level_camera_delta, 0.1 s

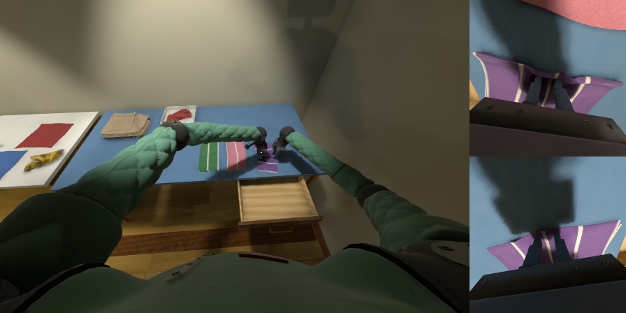R 272 853 670, -17 98 -1, 2 0 -100, 25. L 177 852 667, 17 99 0, -2 0 100, 25. Base. Camera 1668, 0 79 61, 100 0 0

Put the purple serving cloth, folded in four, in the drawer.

R500502500500500500507 L499503500500500500507 B500500500
